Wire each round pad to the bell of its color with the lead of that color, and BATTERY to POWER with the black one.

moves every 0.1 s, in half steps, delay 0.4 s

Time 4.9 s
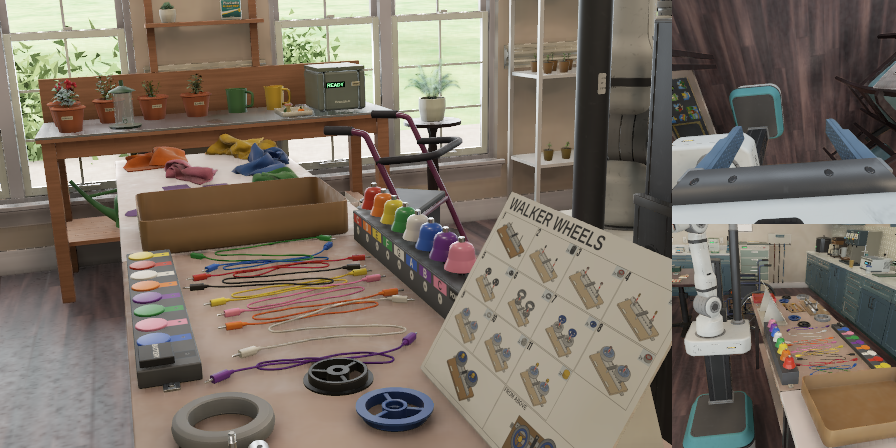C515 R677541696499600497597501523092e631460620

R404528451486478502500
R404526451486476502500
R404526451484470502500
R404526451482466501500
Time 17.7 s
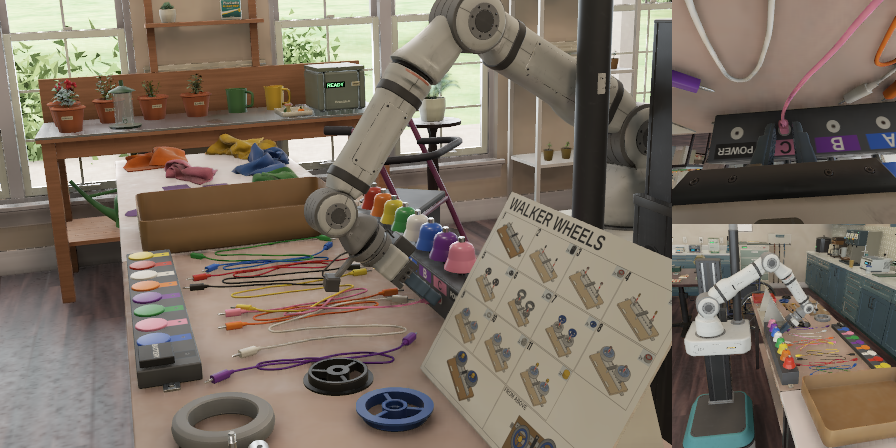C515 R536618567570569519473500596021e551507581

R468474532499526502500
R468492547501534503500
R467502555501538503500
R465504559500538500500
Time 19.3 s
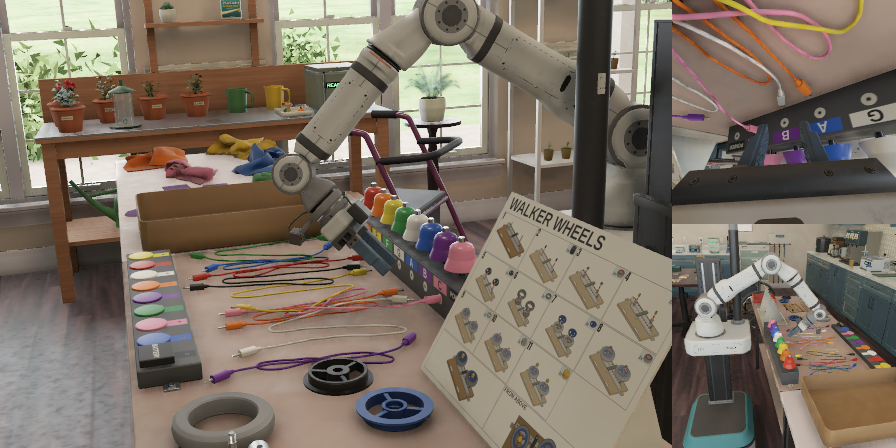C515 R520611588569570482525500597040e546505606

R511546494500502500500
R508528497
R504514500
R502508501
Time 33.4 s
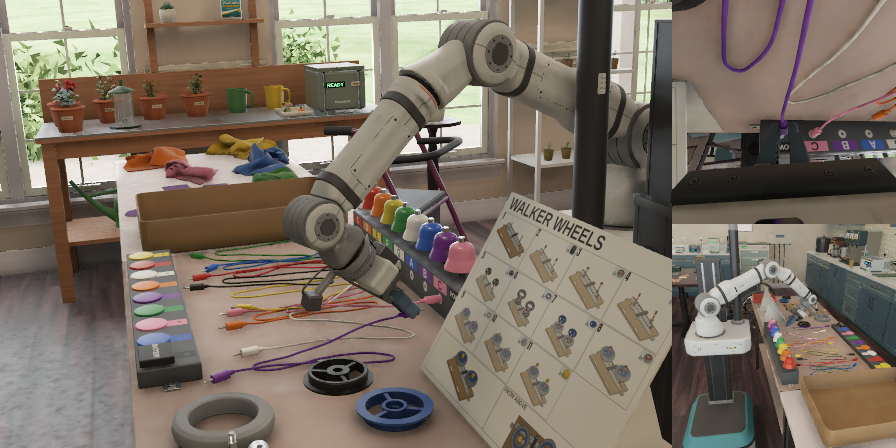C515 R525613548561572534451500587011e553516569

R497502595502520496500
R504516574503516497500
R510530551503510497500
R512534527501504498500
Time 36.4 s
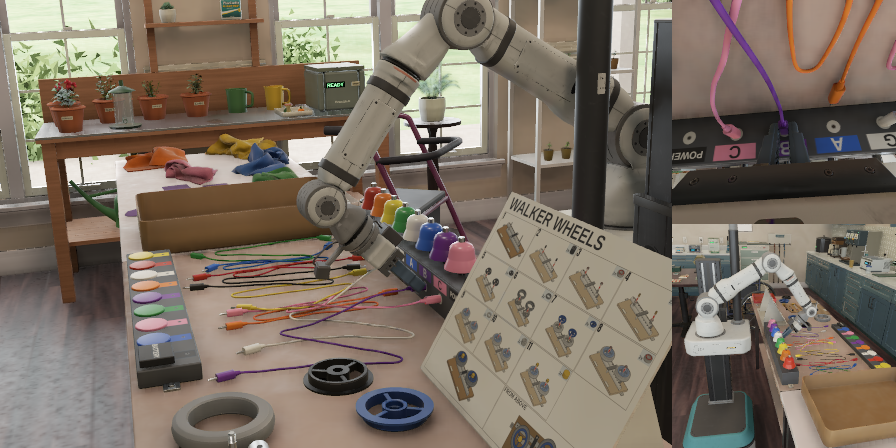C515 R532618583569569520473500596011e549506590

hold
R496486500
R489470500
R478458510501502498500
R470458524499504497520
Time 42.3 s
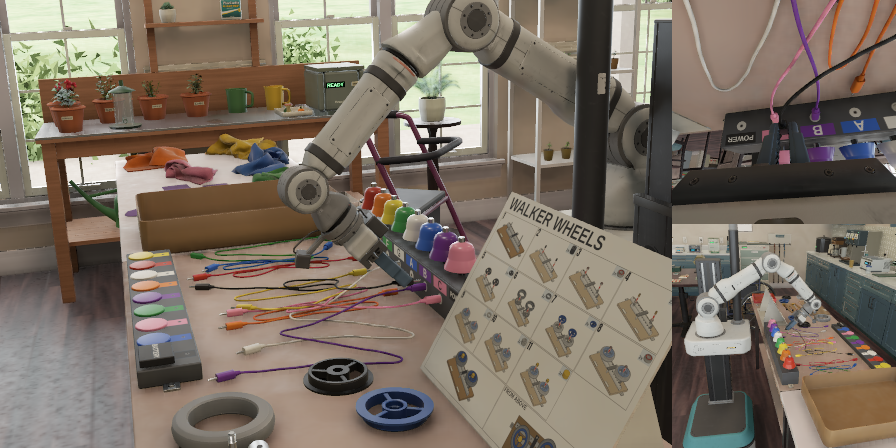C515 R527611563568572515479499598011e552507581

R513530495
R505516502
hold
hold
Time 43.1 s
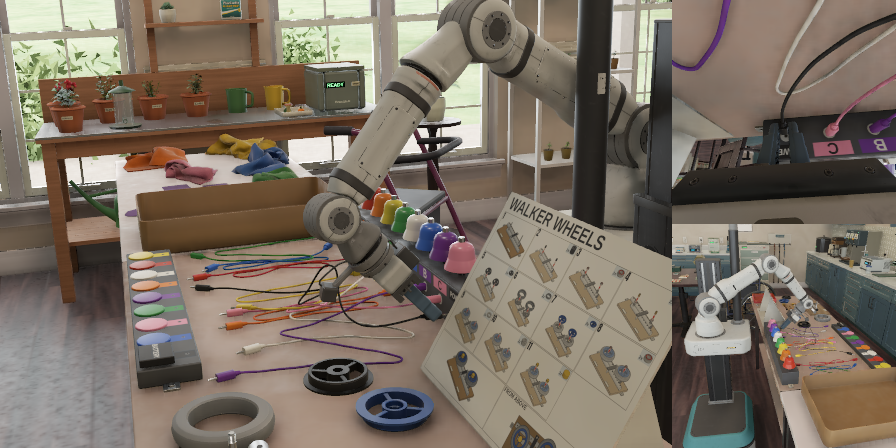C515 R535618549566573518474500597011e554510573

R522500505
R520498504
R517498505
R520500504501500498500
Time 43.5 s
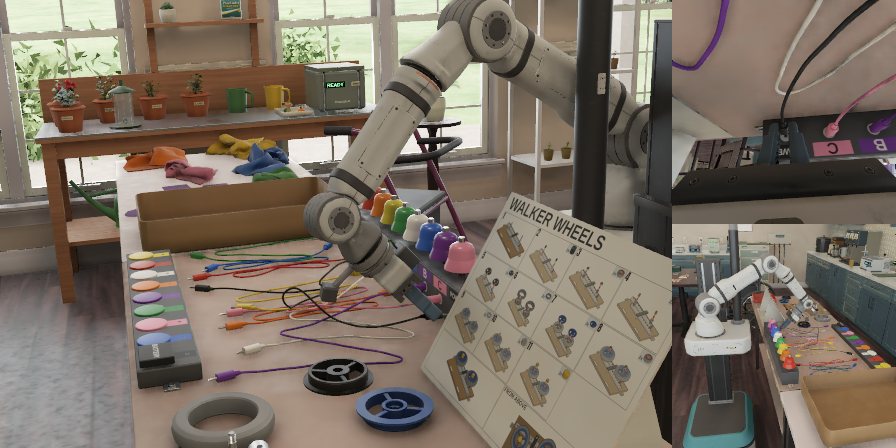C515 R536618550566573518474500596011e555509573

R522500505
R524500506
hold
R522500505
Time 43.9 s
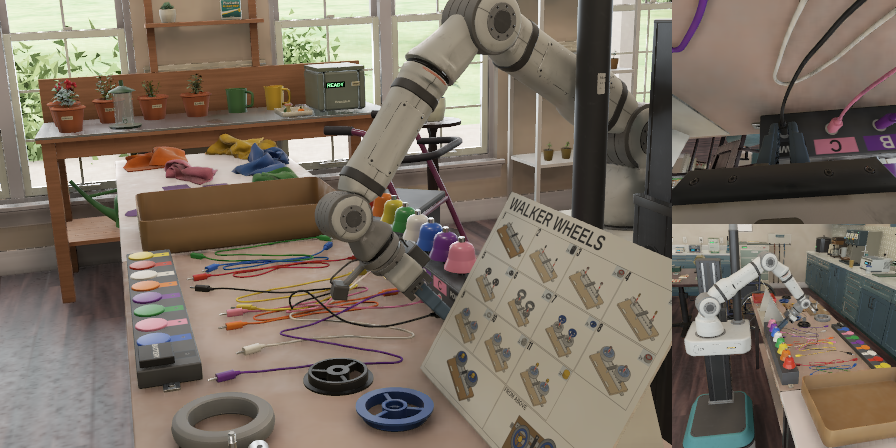C515 R539618551565573518473500596011e556506573

hold
hold
R522502505503500488500
R522502505505500483500
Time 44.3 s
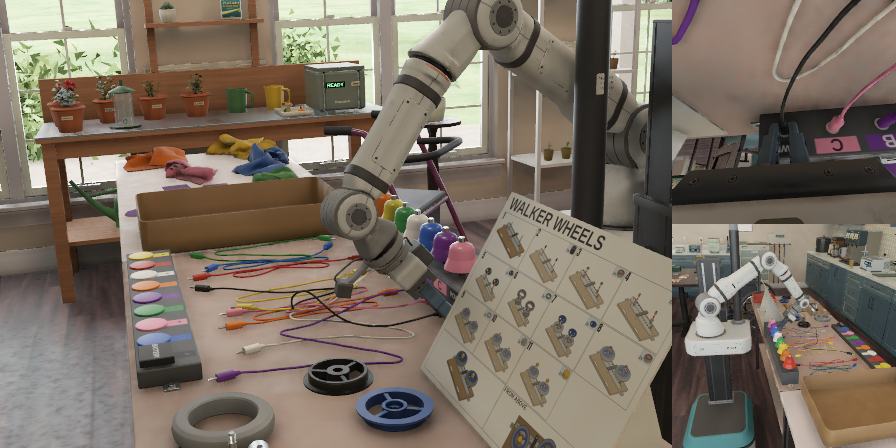C515 R540618551564574518473500596011e557505573

R520504504505500483500
R514504504505502485500
R514504504503502484500
R514506504503500484500
hold
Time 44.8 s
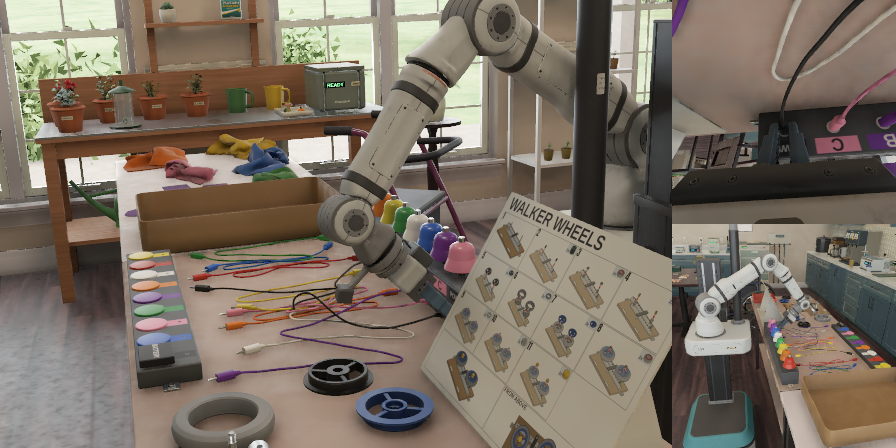C515 R541618551569569520473499596011e555509572

R514506504503500493500
hold
R514506504502500496500
R512506503
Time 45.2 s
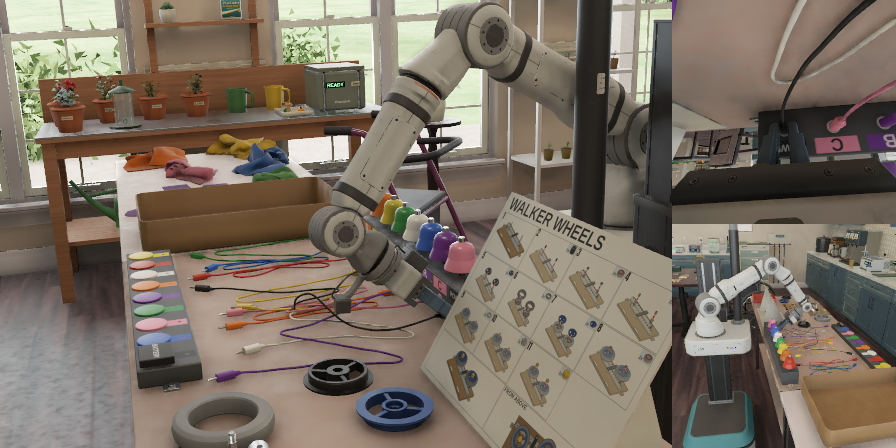C515 R541618551575563521473500596011e553513572

R506506501501500498500
R500506500500500500500
R498506499
hold
hold
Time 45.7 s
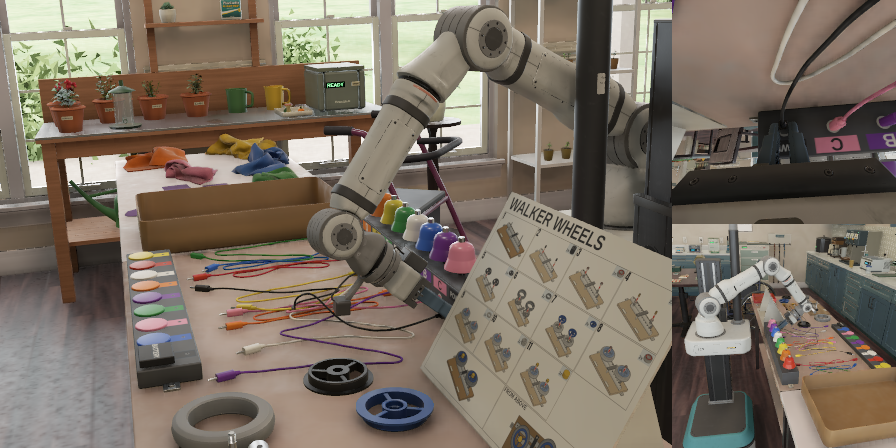C515 R541618551575563521473500596011e552513572

R498506499499500502510
hold
hold
hold
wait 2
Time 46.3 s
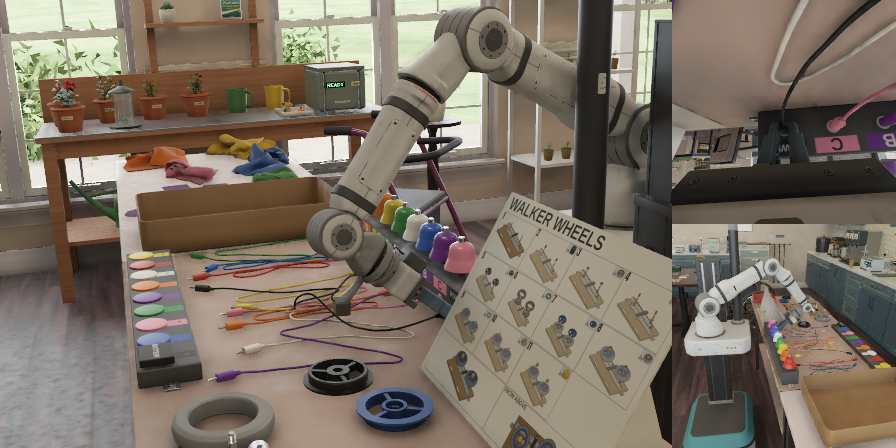C515 R541618551575563521473500596011e552514572

hold
hold
R496488500
R488474501
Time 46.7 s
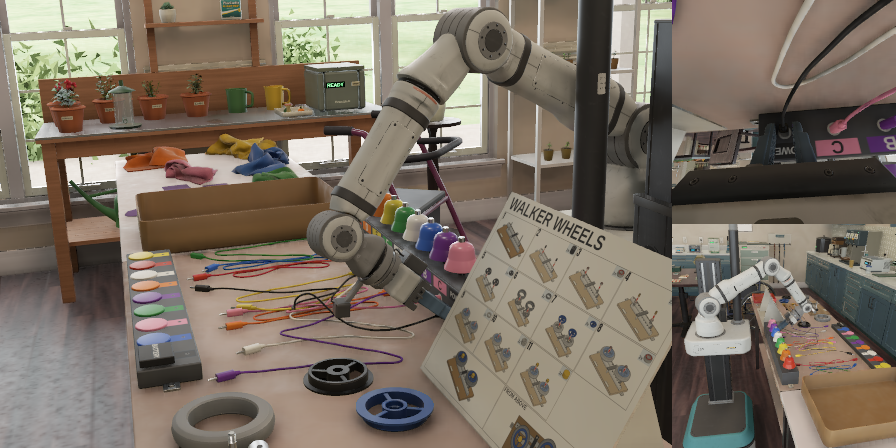C515 R541619551575563521473500596021e552514572

R478460510499498502500
R469458526498496504520
R464470552498498504500
R460488574498498504500
R458498589498500504500
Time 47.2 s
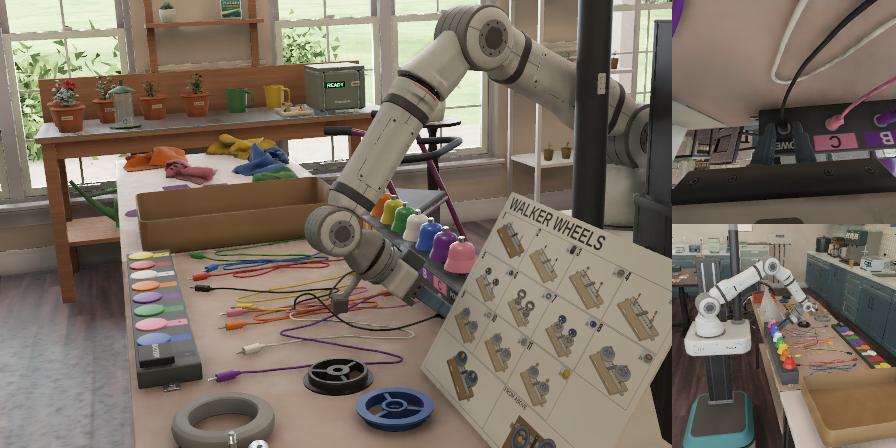C515 R539616551574563521473500596021e553511573

R456500594499500506500
R456502599499500506500
R457502597
R460502591500500504500
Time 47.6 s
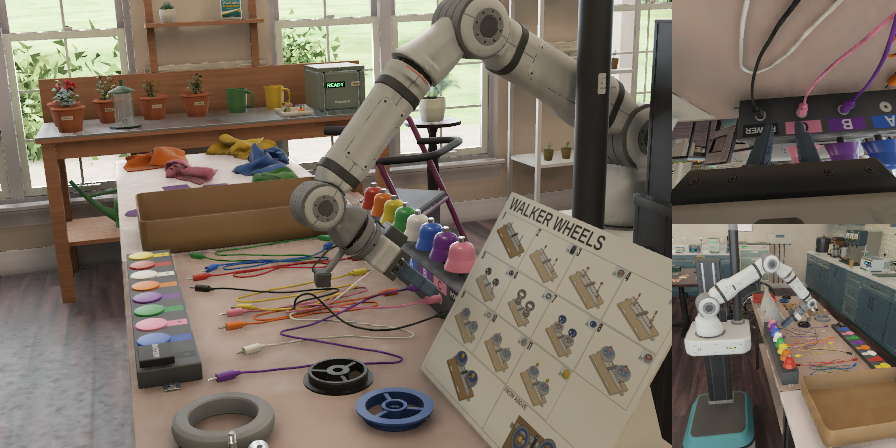C515 R531610563572566521471501596035e550508582

R463502580
R475500557
R485500535
R493500516
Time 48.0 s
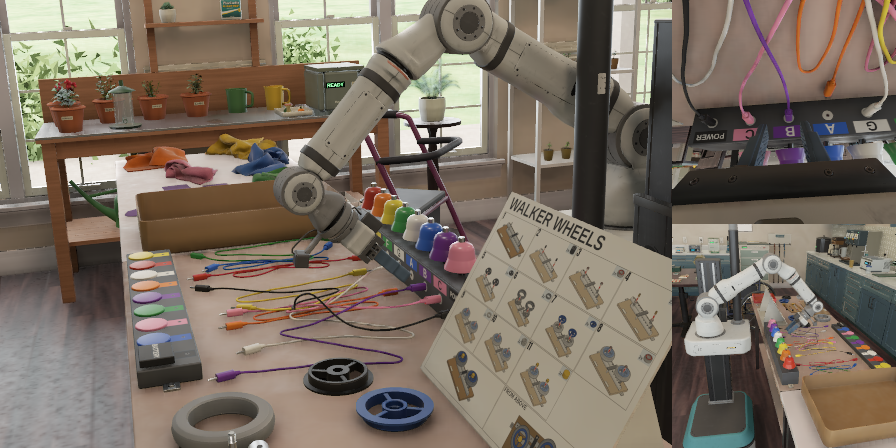C515 R522611584570568520472501596041e547508593

hold
hold
hold
R500498500499500502500
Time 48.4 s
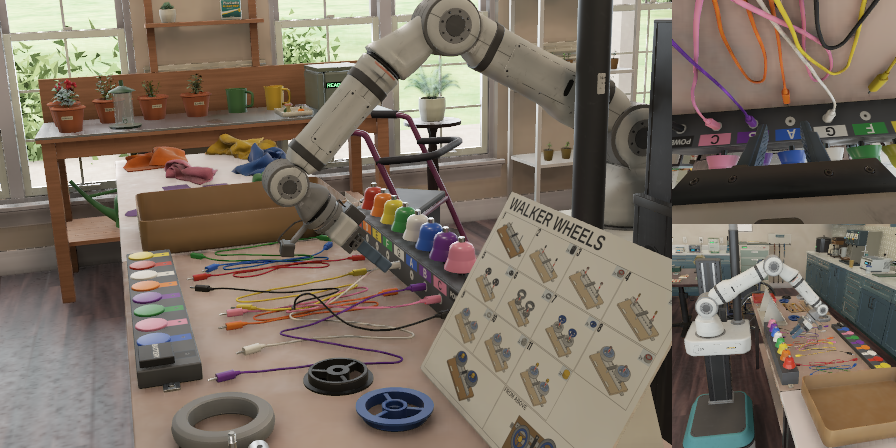C515 R517611594569569520472500596041e545509598

R500502500499500502483
R506514501500498500500
R514532504500496500500
R517548505500496500500
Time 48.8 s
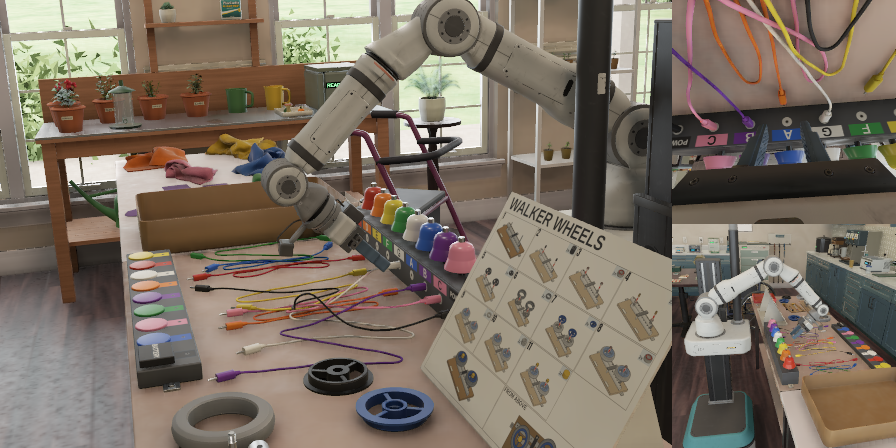C515 R517611595569570520472500596041e545508598

R517558505
R512548503500498500500
R506528501
R504514502
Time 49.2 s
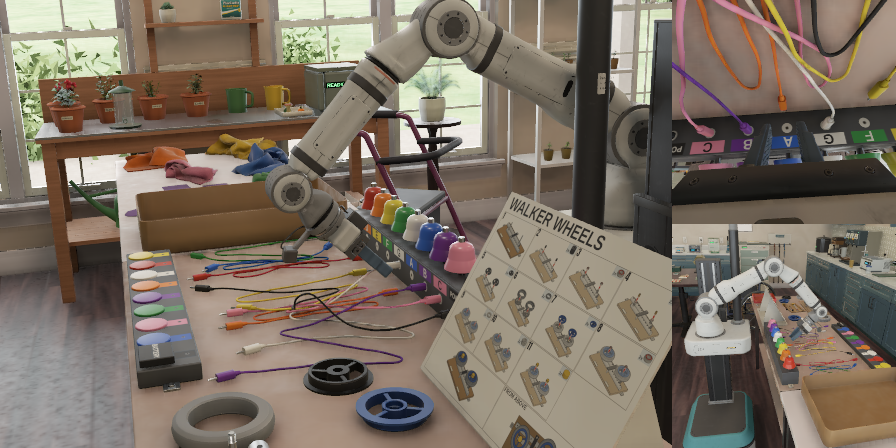C515 R519617595568570521470500595023e544510598

R502508501
hold
hold
R500502500500500500476
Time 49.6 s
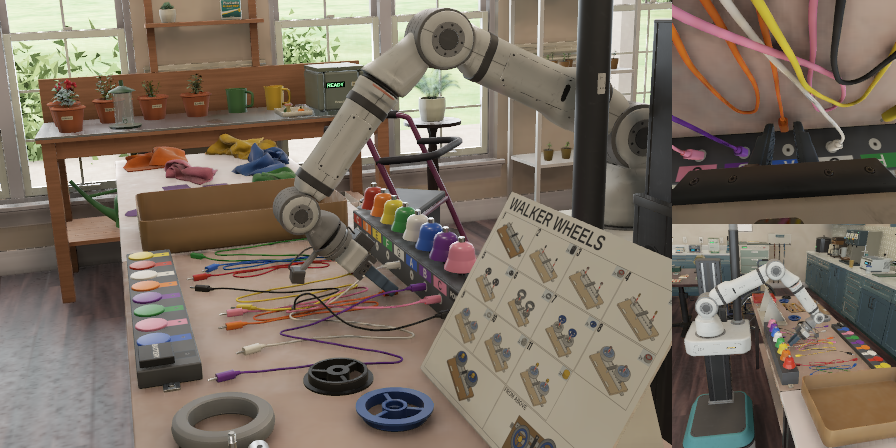C515 R521624596568570522469500595024e542514597

hold
hold
hold
hold
hold
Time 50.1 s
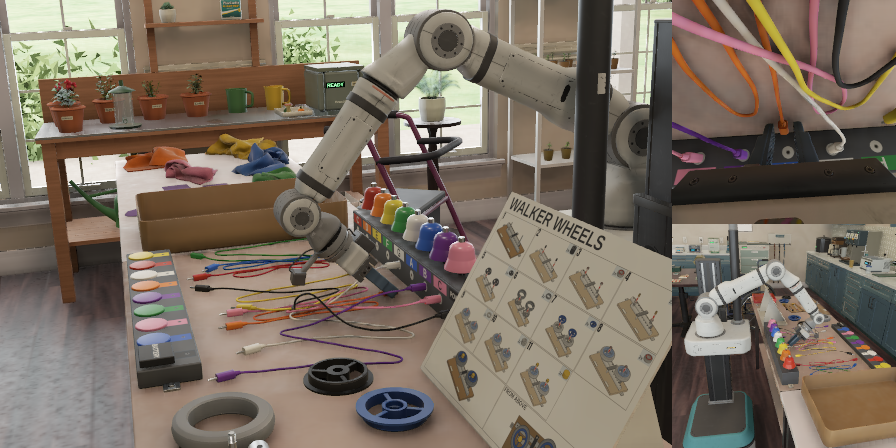C515 R521625596568570522469500595020e542514597

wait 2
R498486499
R496466500
R488442512500498500500
R481434529500496500500
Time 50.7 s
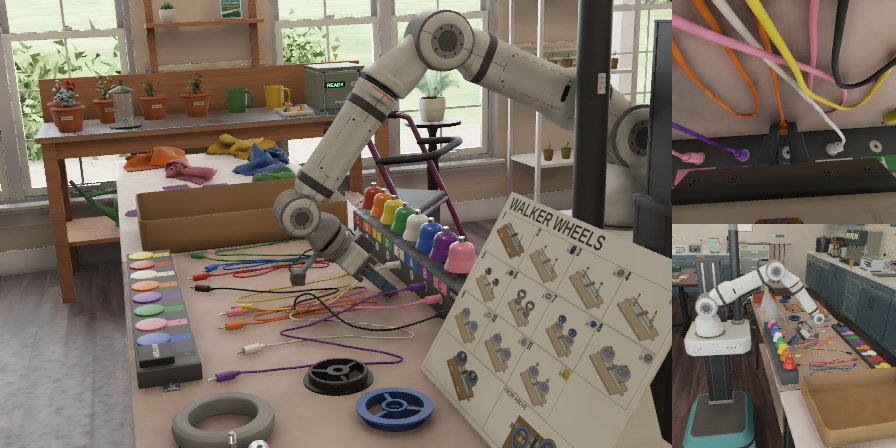C515 R521625596568570522469500595011e542514597

R474448559
R474472585
R471490601498500499500
R470498607498502499500
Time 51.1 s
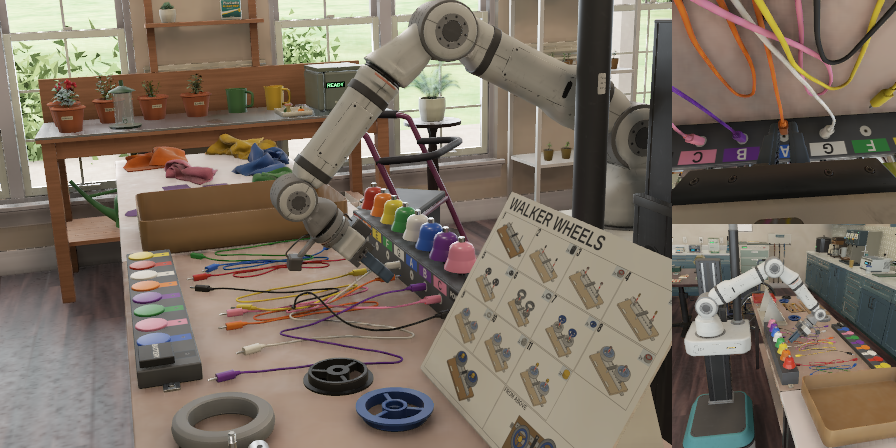C515 R518614599568570523468500595011e545509599

R470500612
R469500613
R472500612501500498500
R473500611501502498500
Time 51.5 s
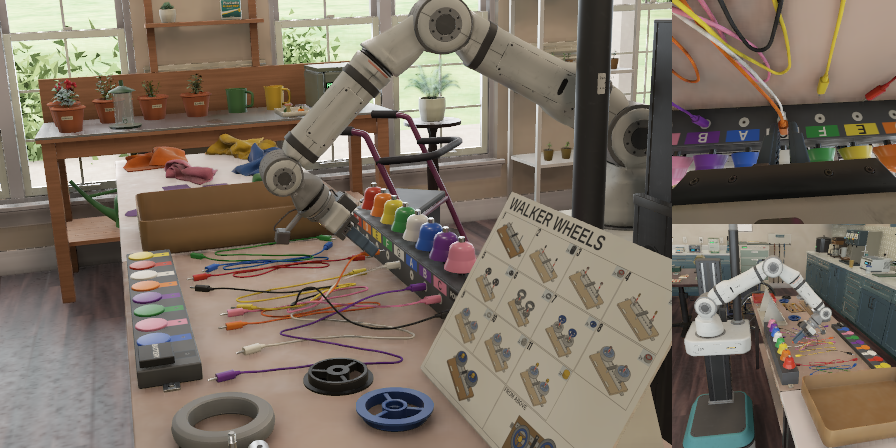C515 R512611618568570522468502595011e543509611

R472500608503504499500
R475502601502504501500
R485516579502504501500
R497530556503504503500
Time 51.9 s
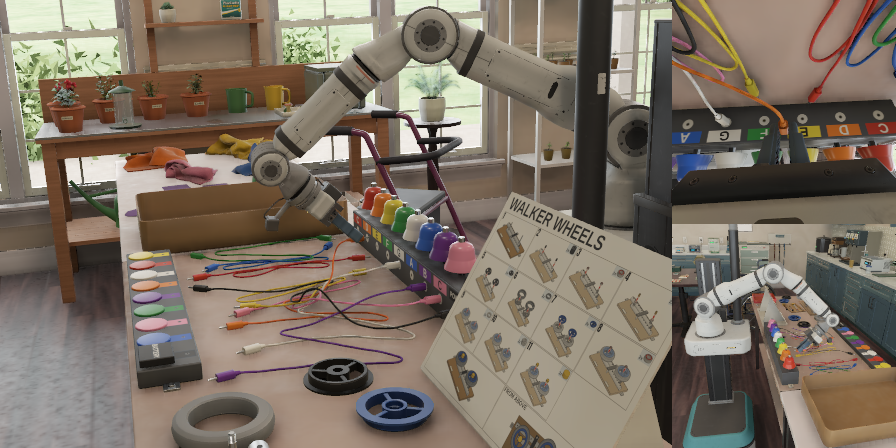C515 R505611642569569520470502595011e540515624

R507536529
R509530510
R506518501
hold
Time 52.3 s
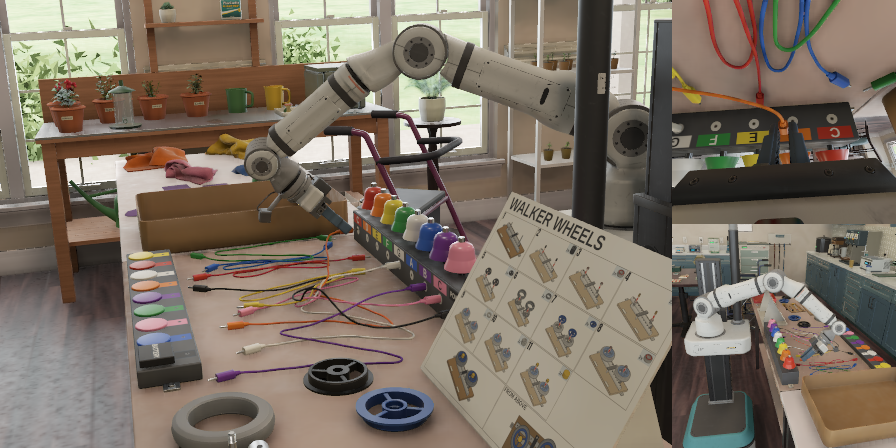C515 R502614659569570519473501596011e538522634

hold
R500498500
hold
hold
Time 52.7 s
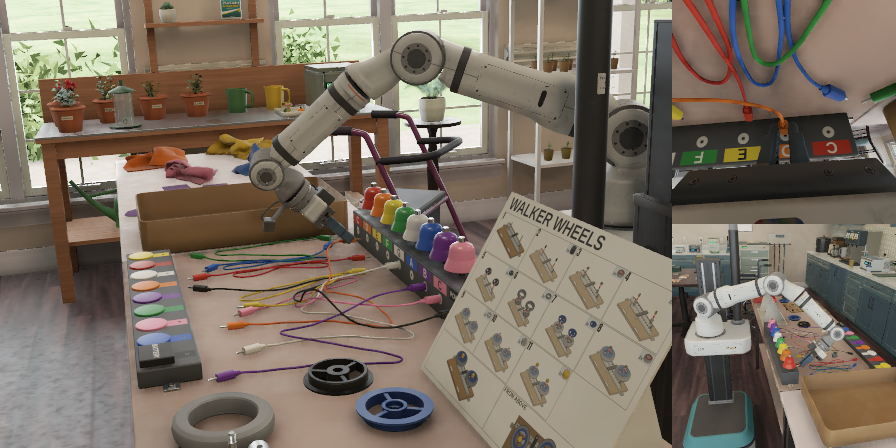C515 R503619661569570519473500596011e538523635

R510498502
R517500505
R521500507
R519500506
R518498504501500498500
R518498504
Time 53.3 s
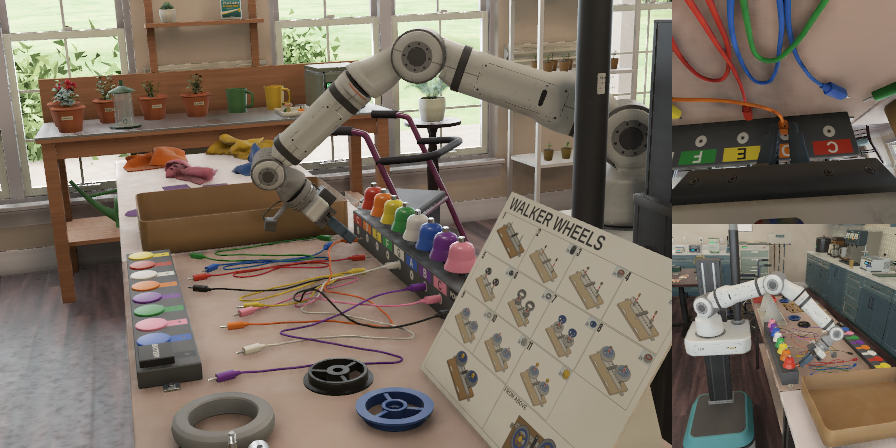C515 R505618661569570519473500596011e538521635

R522498505
R522498505500500496500
hold
R514498504
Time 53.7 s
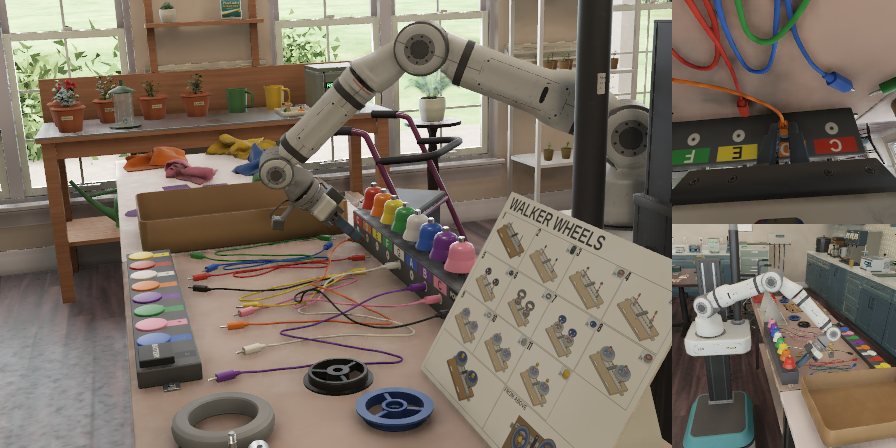C515 R508618662569570519473500596011e540518636

hold
hold
R505498502501500498500
R500500500
R498500499
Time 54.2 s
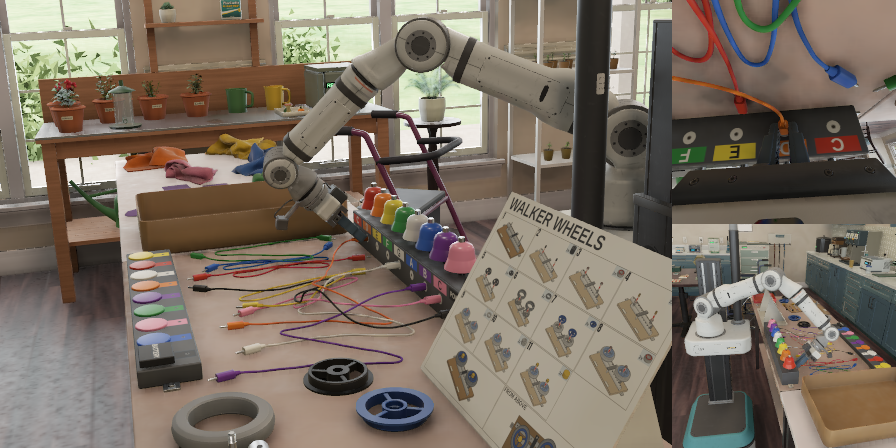C515 R510618663569570519473501596011e540517636

R498500499500500500500
hold
hold
hold
hold
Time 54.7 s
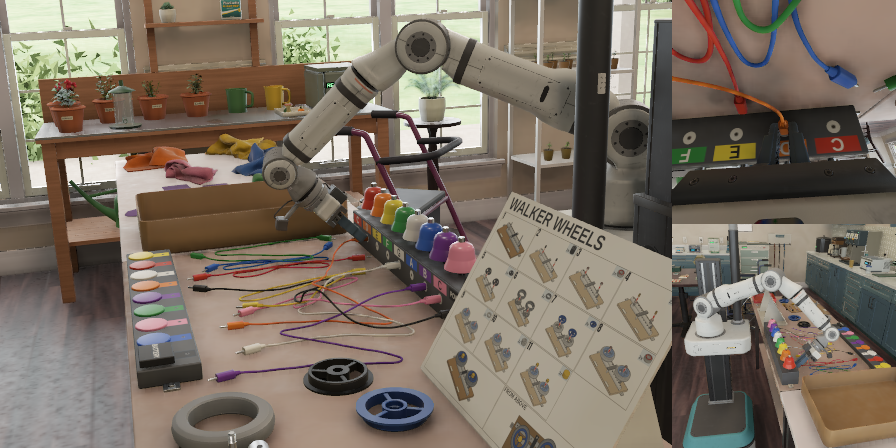C515 R510618663569570519473501596011e540518636

R498498499500500500510
hold
hold
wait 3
R496488500500498500500
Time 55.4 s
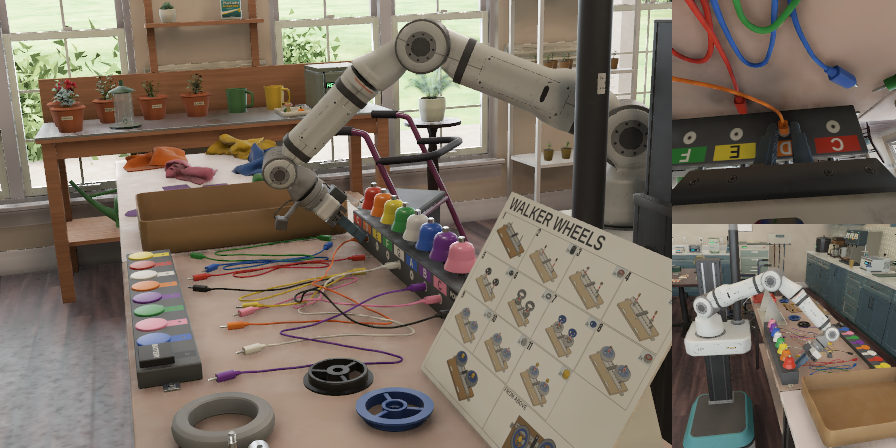C515 R509618663569570519473501596021e540518636

R489474500500494500500
R475460502500478504500
R461458509501458507520
R453474518503436508500
R447494525503420503500
R445502526503416499500
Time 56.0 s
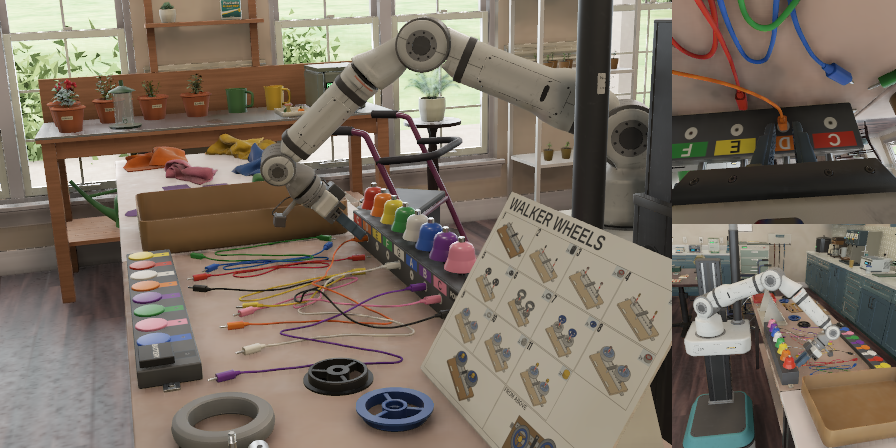C515 R508615663568570521469501595021e541516634

R448502523502422495500
R460504517501444494500
R474502510501466494500
R489502506501482498500
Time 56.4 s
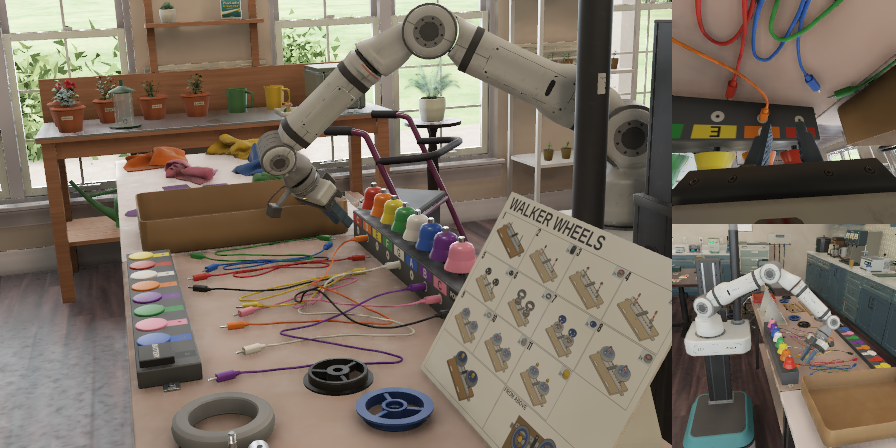C515 R497611667547572551428498569039e543510627

R497500501
hold
hold
R502516505500500500483
